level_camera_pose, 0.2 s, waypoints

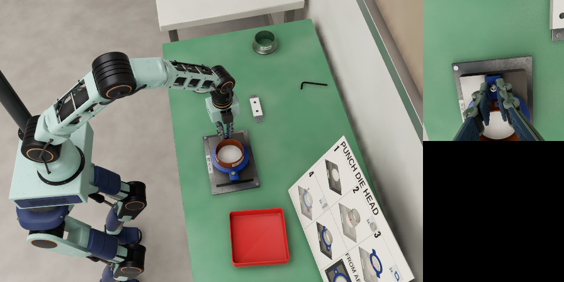R -62 1379 892, 0 100 0, 95 0 31, 12. Base. Camera 1446, -7 85 53, 100 8 0
R484845473500600500595500531012 B500500500

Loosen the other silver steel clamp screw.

R484845473500600500567500574007
